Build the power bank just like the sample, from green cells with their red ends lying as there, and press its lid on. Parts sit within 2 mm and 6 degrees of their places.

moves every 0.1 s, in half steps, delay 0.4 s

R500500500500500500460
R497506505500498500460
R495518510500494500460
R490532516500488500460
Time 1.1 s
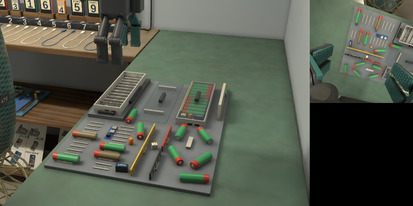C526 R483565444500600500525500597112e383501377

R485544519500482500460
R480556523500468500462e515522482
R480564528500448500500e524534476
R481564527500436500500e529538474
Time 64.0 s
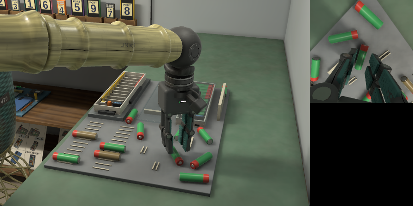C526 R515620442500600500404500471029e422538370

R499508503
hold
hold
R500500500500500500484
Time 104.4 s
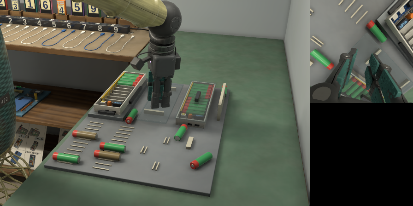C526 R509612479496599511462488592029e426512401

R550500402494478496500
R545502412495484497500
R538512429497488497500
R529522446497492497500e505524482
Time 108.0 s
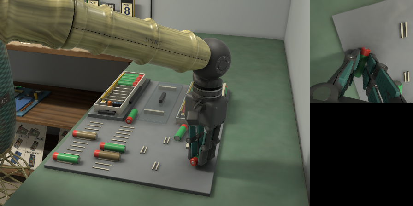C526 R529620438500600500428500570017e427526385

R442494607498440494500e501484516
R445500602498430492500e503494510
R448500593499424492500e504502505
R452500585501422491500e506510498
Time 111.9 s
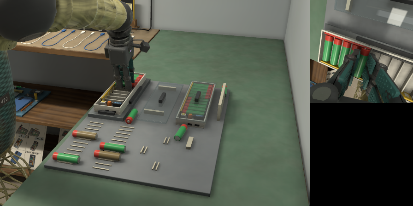C526 R479620533506597525476526406017e446533406

hold
hold
R500488500
R499476496500500500506
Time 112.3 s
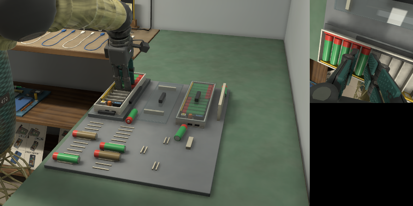C526 R479619533506597525476526406023e446533406

R493472477e481494475
R485478454e473498454
R480488431498500501500e463500438
R477496417496500501500e456504430
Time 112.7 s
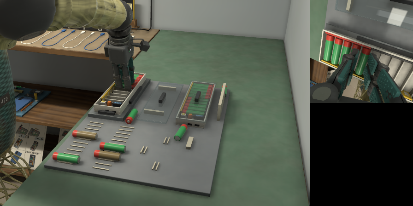C526 R479617533506597525476526406024e445531406

R471500404494500502500e447506422
R468500395492500502500e438506419
R466500389489500504500e434506420
R466500389487500504500e432506425
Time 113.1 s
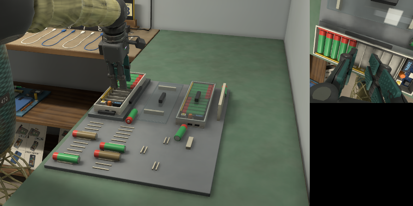C526 R475614519506597524476525406029e437532393

R468500388484500503500e430504432
R466500389484500503500e429506437
R466500389485500505500e427510437
R468498388485500505500e426514440
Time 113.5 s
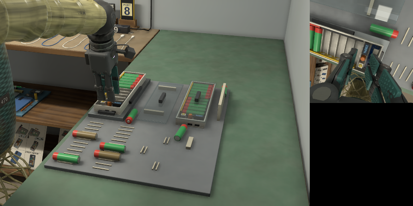C526 R467614492504599516475517405029e423533375

R468500388485502505500e421520439
R469500390487502504500e417526439
R469500397490500503500
R471502404492500502500
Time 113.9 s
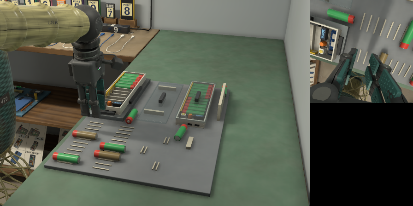C526 R459614467502600506475507403029e406536360

R477508421
R483516440
R490522463496500501500e475528481
R496522480
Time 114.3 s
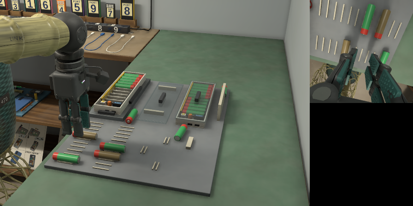C526 R452614445500600501474501403029e387543347

R500514494
hold
hold
hold
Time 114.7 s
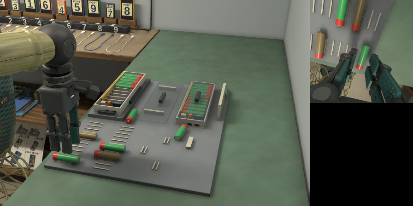C526 R451618438500600500474500403029e379549342

hold
hold
hold
hold
hold
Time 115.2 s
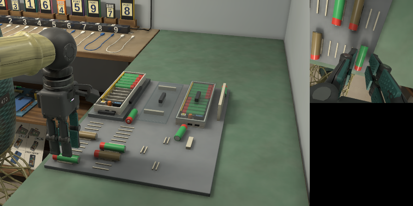C526 R450619438500600500474499403029e379549342

R499512503
R499524503500498500500
R501524502
R501518502
R498514501
R500510500
R500506500
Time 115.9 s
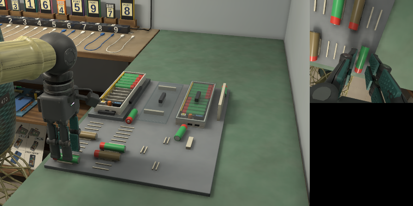C526 R450623438500600499475499403029e381550342

hold
hold
R501498502499500498484
hold
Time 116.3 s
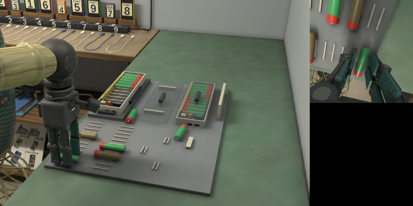C526 R450625438500600500475499403029e381551342

hold
hold
hold
R500500500501500502493
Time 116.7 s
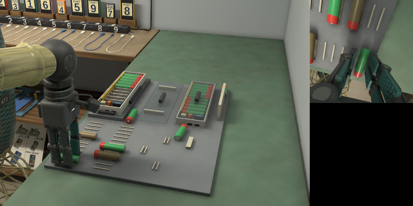C526 R450625438500600499475499403017e381551342

R500500500501500502504
hold
hold
hold
hold
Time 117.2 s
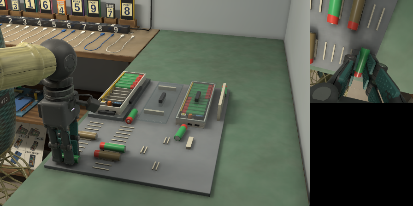C526 R450625438500600500475500403017e381551342

R501486502
R502470506
R506456519e509480510
R510452539502500499500
R519458565504500499500
R526468586504500499500
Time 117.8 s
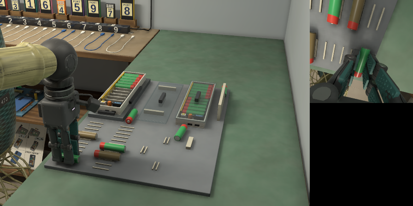C526 R451623438500600500475500403017e381549342

R532482605508500498500e586462556
R534496617511500496500e591472561
R534502619514500498500e589476561
R534500619516500497500e584484563
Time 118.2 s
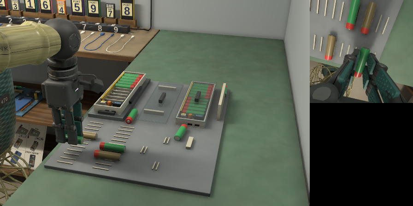C526 R454614449500600501475501403017e391540350

R537500620517500494500e579490561
R537502620519500494500e575494564
R537500620518500496500e575494568
R534500619516500497500e573494575
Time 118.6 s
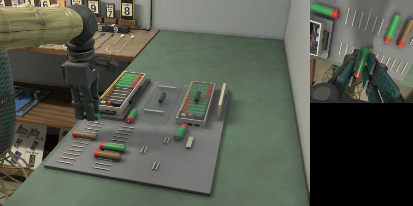C526 R461612474502600508475508404017e411534364

R533500615511500496500e570494578
R533502607510500497500e563496578
R528502592e553496571
R522506573506500498500e540498559
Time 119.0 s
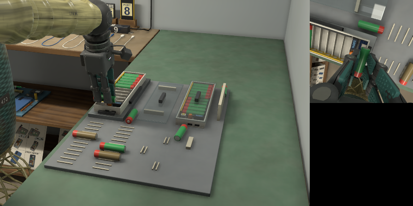C526 R470612504505598521475521405017e428532381

R514512550e528502539
R509516529e520508523
R506512511e509506510
hold
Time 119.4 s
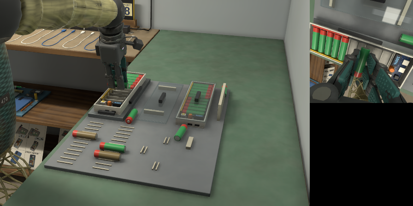C526 R476613524506597525476525406017e440531397

hold
R498500501
hold
R500502500
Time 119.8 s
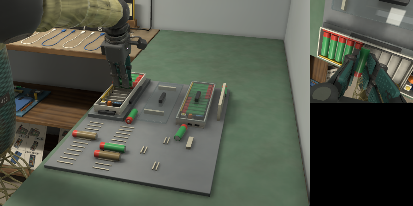C526 R477616528506596526476527407017e442532400

R499504498
R499510498
R500516500
R501516502
R501510502
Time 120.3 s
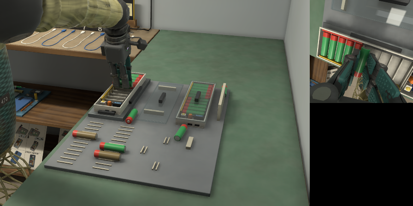C526 R477616528506596526476527407017e442532400

R498504501
R498502501500500500510
R500502500500500500505
R500500500
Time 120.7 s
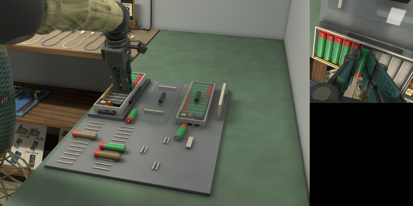C526 R477619528506596526476526407017e443533401

hold
hold
hold
R500486500
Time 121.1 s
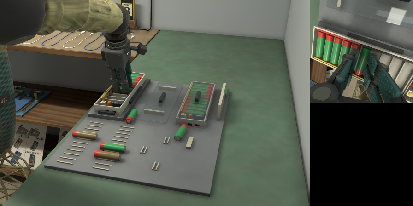C526 R477620528506596526476527407023e443533401

R503468501
R516456503500504500500e494488502
R535454505498510501500e499488511
R568466508496518501500e507488529
R594484512494528502500e517488547
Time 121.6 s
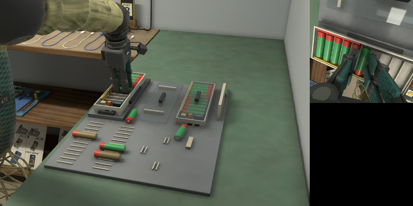C526 R477617528506596526476527407023e442531400

R612494514492548502500e522480568
R619498516489564506500e522472587
R612500516490572508500e521472598
R604500515490578508500e519476599
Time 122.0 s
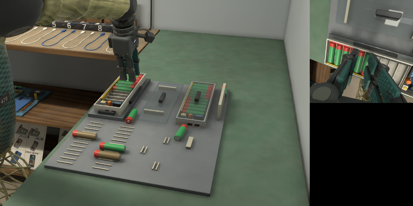C526 R488609529508597523466525409023e444529406

R599500512490580508500e522486600
R599500512490580509500e526500599
R607500514493578511500e531518601
R616502513495576512500e537538601
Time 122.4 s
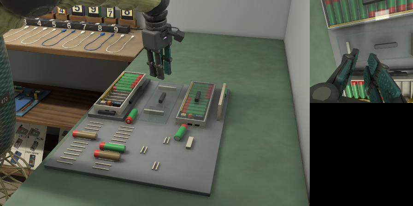C526 R513609532510599512427516434023e449524426

R618508512499562509500e542554596
R615512511499548504500e540564590
R592528510499532503500e534566573
R563542507500518500500e529558551
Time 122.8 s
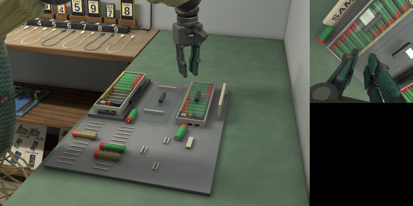C526 R538608535503600500400503493023e456528448

R535544503499510498500e517540526
R513536500
R502518499499502498500
hold
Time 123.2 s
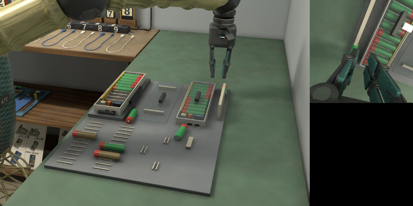C526 R557612537499600500402499518023e464542464

hold
hold
hold
hold
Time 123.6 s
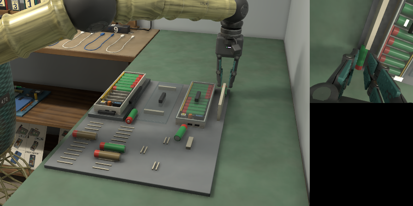C526 R560618537500600500402500521023e465545465

R499502498
hold
R500500500
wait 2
R498512501
R498524501
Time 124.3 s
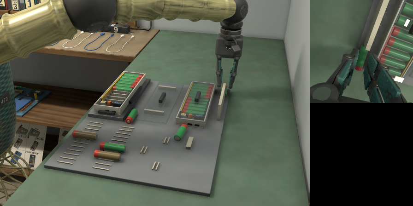C526 R560619537500600500402500521023e465545465

R498526501
R498520501
R497514499
R500508500
R500504500
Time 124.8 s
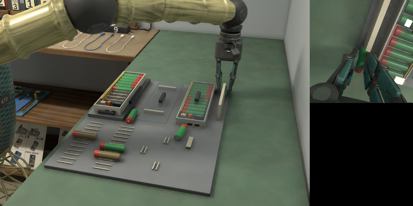C526 R560623537500600500402500521023e465547465

hold
hold
R500498500500500500490
hold
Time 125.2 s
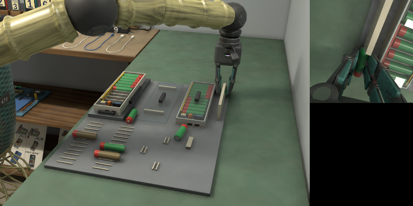C526 R559625537500600500402500521023e466547464

hold
hold
hold
R500500500500500500493
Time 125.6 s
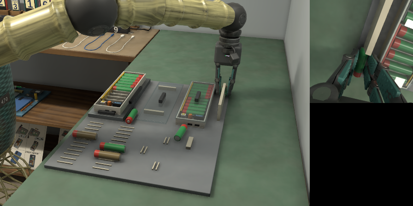C526 R559625537500600500402500521017e466547464

R500500500500500500504
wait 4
R500486500
R500472500
R500454500
R500442500
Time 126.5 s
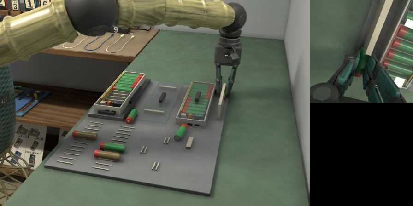C526 R559625537500600500402500521017e466547464

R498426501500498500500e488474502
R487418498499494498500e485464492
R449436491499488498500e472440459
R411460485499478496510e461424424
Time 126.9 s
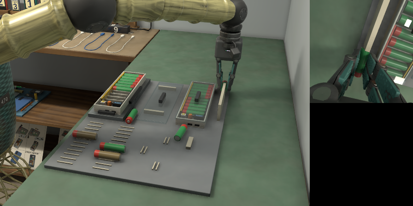C526 R560618537500600500402500521017e464543465

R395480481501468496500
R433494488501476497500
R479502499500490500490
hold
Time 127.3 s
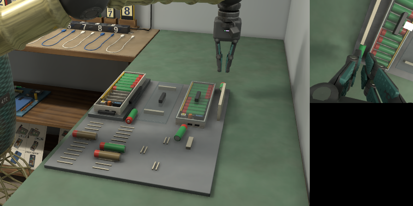C526 R552603536502600499401502514012e458531457

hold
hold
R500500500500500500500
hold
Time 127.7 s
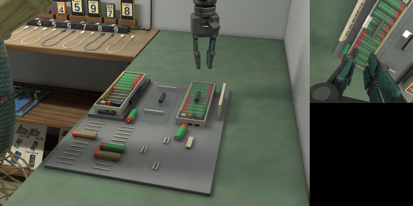C526 R541602534505600499400505500014e455526450

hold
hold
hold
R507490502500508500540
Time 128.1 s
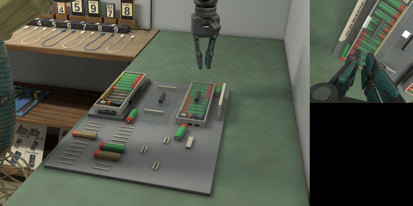C526 R541602534504600500400504500012e455526450

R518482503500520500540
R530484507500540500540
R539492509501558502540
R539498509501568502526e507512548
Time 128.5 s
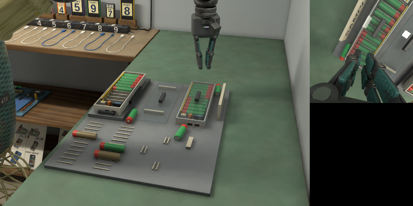C526 R541601534504600499400504503013e455526451

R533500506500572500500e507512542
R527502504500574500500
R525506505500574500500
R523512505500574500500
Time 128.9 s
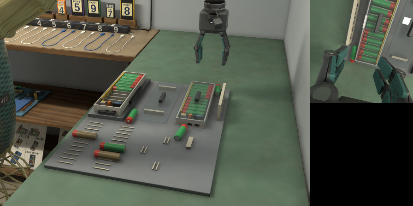C526 R549599536502600499409503541076e456527460

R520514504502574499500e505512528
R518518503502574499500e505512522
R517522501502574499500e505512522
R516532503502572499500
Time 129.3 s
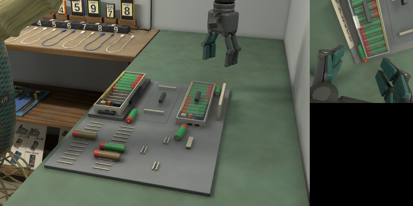C526 R555600537501600498446502584077e456529469

R514538504502568499500
R509538501502550499500
R504532501500528500500
R502518499500512500500
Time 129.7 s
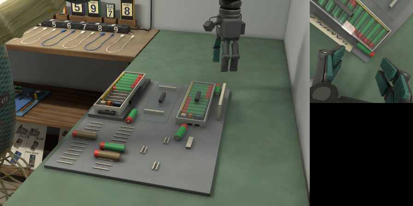C526 R559605537500600499499501600077e458532474

hold
hold
hold
hold
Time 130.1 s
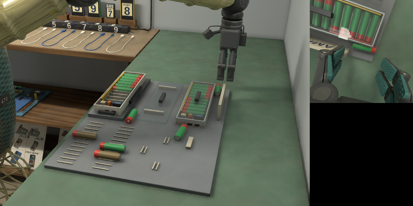C526 R560612538500600500525500597077e458534476

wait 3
R499504503
R499510503
R499520503
R500528500
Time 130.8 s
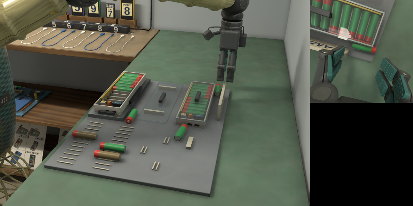C526 R560612538500600500525500597077e458534476

R500534500
R501546502
R502552506
R501550510504500501500
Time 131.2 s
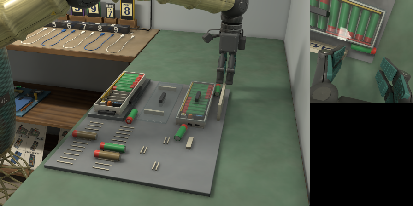C526 R560615537500600499525501597078e459535476

R499518503
R497500497e504502486
hold
R500504500
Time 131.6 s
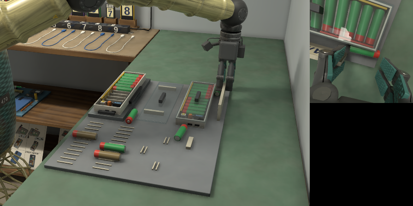C526 R560624538499600499525501597076e460538477

hold
R498498501500500500481
hold
hold
